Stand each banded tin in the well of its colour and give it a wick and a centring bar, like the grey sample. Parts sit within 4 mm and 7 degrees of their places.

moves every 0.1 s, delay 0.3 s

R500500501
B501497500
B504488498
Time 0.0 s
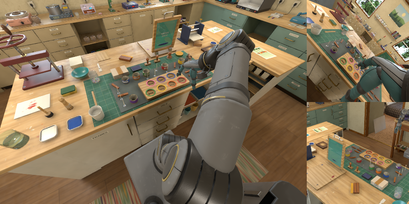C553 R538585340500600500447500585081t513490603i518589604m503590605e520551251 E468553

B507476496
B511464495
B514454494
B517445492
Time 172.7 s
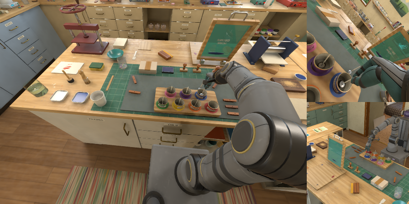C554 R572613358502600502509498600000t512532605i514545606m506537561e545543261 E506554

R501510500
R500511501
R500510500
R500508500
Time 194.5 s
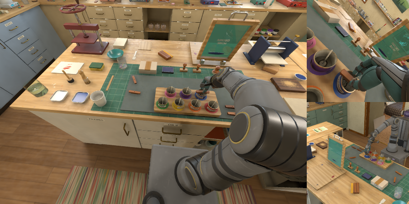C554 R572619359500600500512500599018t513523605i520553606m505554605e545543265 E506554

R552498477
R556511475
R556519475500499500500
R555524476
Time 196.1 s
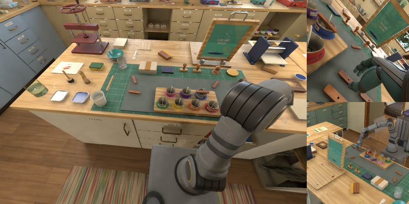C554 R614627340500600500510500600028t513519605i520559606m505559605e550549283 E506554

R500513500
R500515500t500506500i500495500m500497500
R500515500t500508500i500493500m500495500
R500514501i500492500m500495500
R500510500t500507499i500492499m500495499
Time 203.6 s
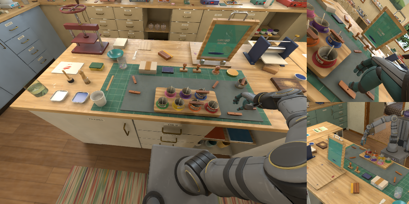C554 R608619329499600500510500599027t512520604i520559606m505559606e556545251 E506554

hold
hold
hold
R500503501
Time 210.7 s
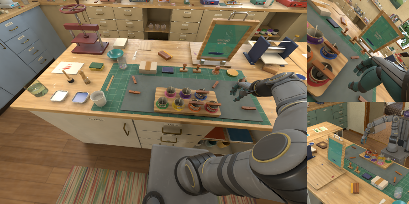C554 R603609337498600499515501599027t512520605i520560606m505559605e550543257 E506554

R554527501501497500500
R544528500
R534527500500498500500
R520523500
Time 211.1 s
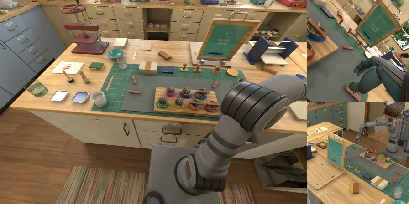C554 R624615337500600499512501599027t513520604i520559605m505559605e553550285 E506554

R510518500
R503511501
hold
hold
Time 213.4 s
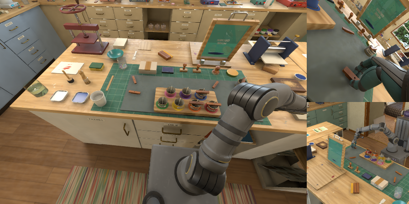C554 R638635337500600499510501600014t513526604i521551605m505554605e567562296 E506554

hold
Ri499495498m499496498
Ri499494498
hold
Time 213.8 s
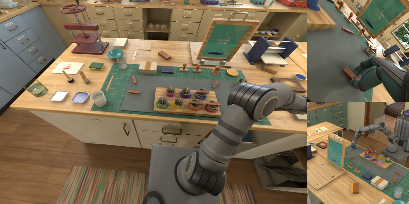C554 R638635337500600499510501600012t513527604i520551605m506551605e567561296 E506554

Ri499495499
hold
R499499500t501508498i499496499
R498492501t500506498m500497499e495498500
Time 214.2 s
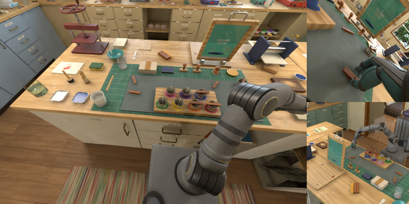C554 R638635337500600499510501600011t513527604i520550605m505551604e567561296 E506554

R494483502t500505499i500497499e491494498
R483474505m500498500e481487493
R470470508t501505499e472479486
R456469512t501505499i500498499e464474479
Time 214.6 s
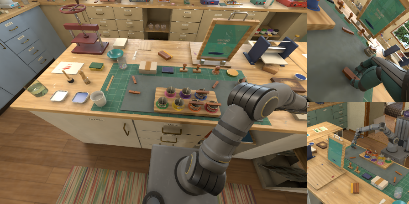C554 R638635337500600499510501599011t513527604i520551605m505551604e566561296 E506554

R447471514t501504499e461473472
R442474515m500498499e463474465
R441477515t500504499e469476458
R440479516e478479452
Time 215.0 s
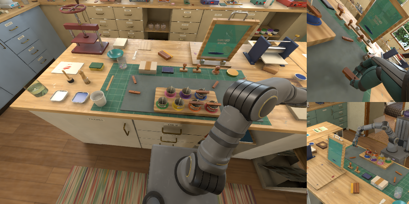C554 R629625340500600500510500599012t512527604i520551605m505551605e558555292 E506554

R440481516
R439483516m500499499
R438484517
R438485517
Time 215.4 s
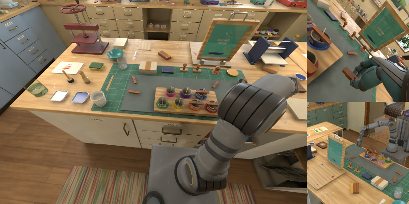C554 R609617345500600500510500599012t512526604i520551605m505551605e547546278 E506554

R439485517
R439486517
R438488516
R439491516
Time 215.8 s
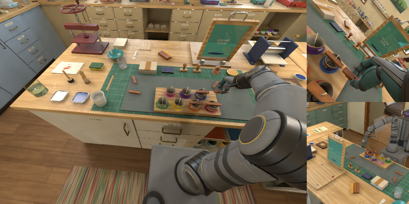C554 R588611351500600500510500600012t512527604i520551605m505552605e549543260 E506554

R442494515
R449499514
R459504511
R473509508
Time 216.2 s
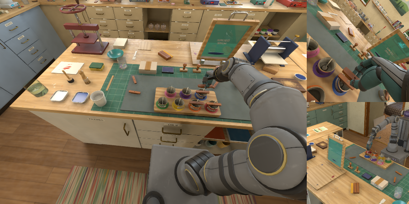C554 R566607356500600500510500600012t512527604i520551605m505552605e549543255 E506554

R485511504
R495509502
R499505501501499500500
hold
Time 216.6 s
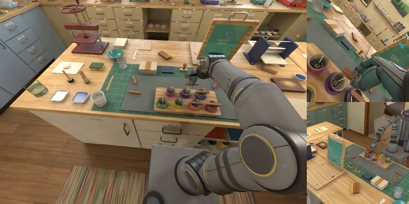C554 R551608360500600499510501600012t512527604i520551605m505552605e547543258 E506554

hold
hold
hold
hold
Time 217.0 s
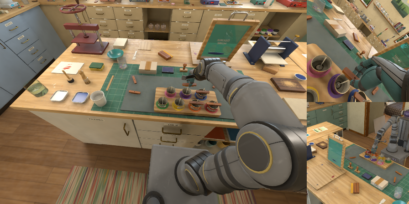C554 R549610361500600500509500600012t512527604i520551605m505552605e546543258 E506554

R500500500
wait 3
R500503500500503500500
R500506501500506500500
R500511501
R500514501
R500519500499501500500
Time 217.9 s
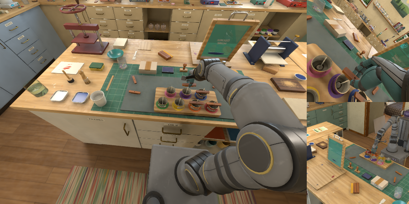C554 R549611360500600500511500599012t512527604i520551605m505552605e546543258 E506554

R501521500
R501521500
R501518500
R501513500
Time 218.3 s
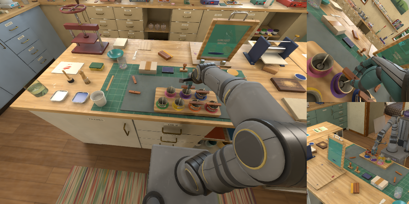C554 R549616360500600500515500599012t512527604i520551605m505552605e545543260 E506554

R501509500
R500506500
R500504500
hold
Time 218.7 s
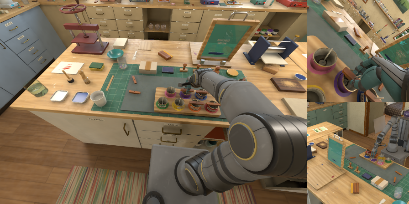C554 R549622360500600499515500599012t512527604i520551605m505552605e544543262 E506554

hold
hold
Rt501502500i500499500m500499500
R501499501t501500500i500500501m500499500
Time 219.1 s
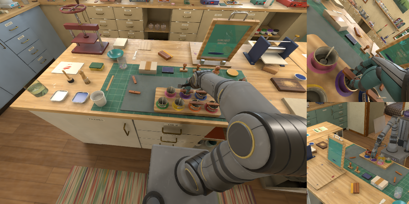C554 R549623360500600500515500599012t512527604i520551605m505552605e544543263 E506554

R501498501t500499500i500501500m500501500
R501496501t500498500i500502500m500502500
R500490500t500498500i500503500m500503500
R500484500t500497500i500503500m500503500
R500477500t500495500i500506500m500505500
R501473500
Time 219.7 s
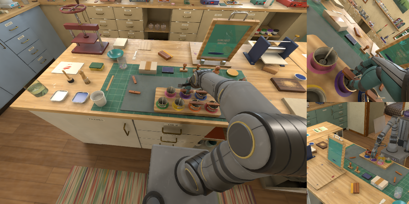C554 R549622360500600500515500599016t512525604i520552605m505553605e544543263 E506554

R501475500m500503500
R501481500
hold
R501495501
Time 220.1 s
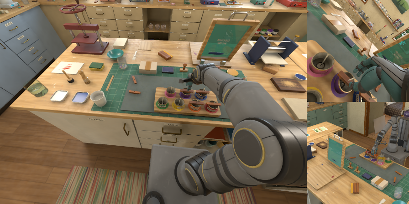C554 R549614360500600500515500599025t512520604i520558605m505558605e545543260 E506554

hold
hold
hold
B500499500
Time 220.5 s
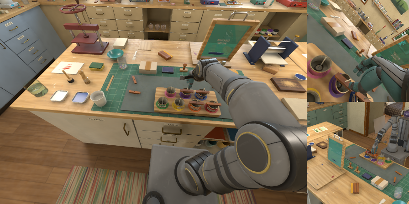C554 R549611360500600500515500599027t512520604i520559605m505559605e546543259 E506554

B500490500
B500476500
R503500500 B500462500
B500457501
B500462501
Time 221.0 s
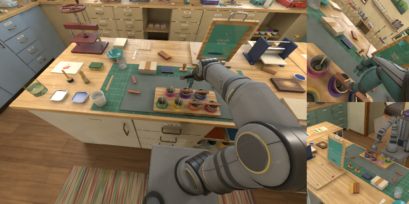C554 R550611360501600500515500599027t512520604i520559605m505559605e547543259 E506554

B500478500
hold
hold
hold
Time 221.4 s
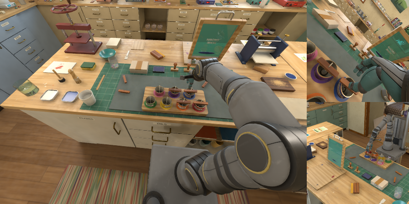C555 R549614358500600500516500599027t512520604i520559605m505559605e544546256 E506554

hold
hold
hold
R501499501
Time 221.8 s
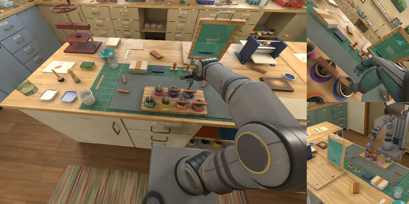C555 R548614358500600500516500599027t512520604i520559605m505559605e545546256 E506554

R503493502500498500500
R506486504500496500500
R512485508500491500500
R518489513500486500500
R524496517499482500500
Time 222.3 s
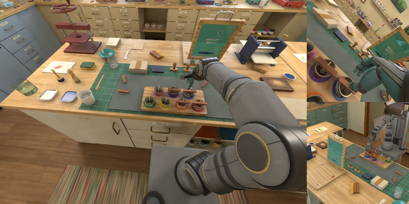C555 R549613358500600500514500599027t512520604i520559605m505559605e545546256 E506554

R528500519500479500500
R530503520500478500500
R530505521501477500500
R529508521501477500500
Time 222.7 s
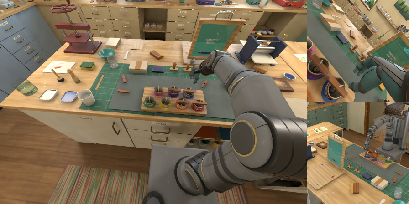C555 R555609362500600499498501600027t512520604i520559605m505559605e544546260 E506554

R529510521501477501500
R529512521501477501500
R529513521501477501500
R529515520501477500500
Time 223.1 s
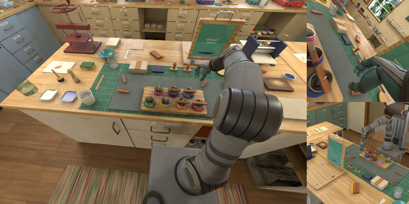C555 R565611369501600499471501596027t512520604i520559605m505559605e541549275 E506554

R529517520501478500500
R529520519500479500500
R527523518500480500500
R523526515500482500500
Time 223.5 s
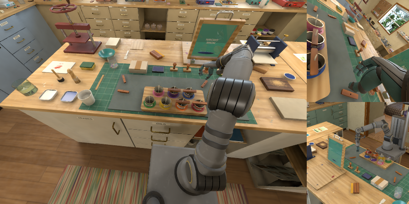C555 R575616376500600500446500584027t512520604i520559605m505559605e546557291 E506554

R517528512501486500500
R511525507501492500500
R505520504500496500500
R502511501500499500500
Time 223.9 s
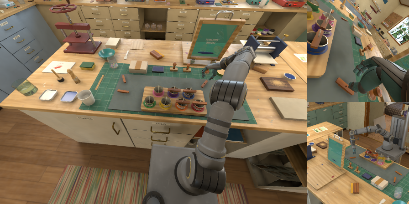C555 R584624382500600499428501569027t512520604i520559605m505559605e556570303 E506554

hold
hold
R500500500
hold
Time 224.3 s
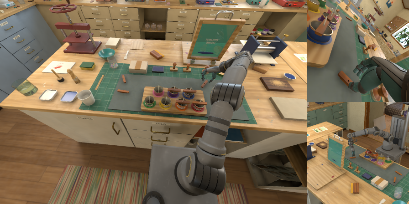C555 R586630384500600500424500565027t512520604i520559605m505559605e560577307 E506554

hold
R500503500
R501508500
R501513500
R501516500t501504500i500497500m500498500
R500515500t501506500i500494500m500496500
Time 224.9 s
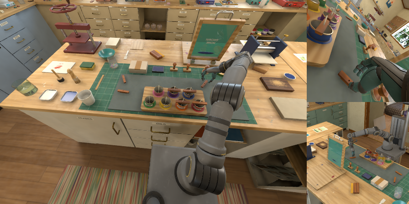C555 R586631384500600500424500566027t512520604i520559605m505559605e560577307 E506554

R500513500m500496500
R500509500t500505500i500494500m500496500
R501506500t500504500i500494500m500496500
Rt500504500i500494500m500496500
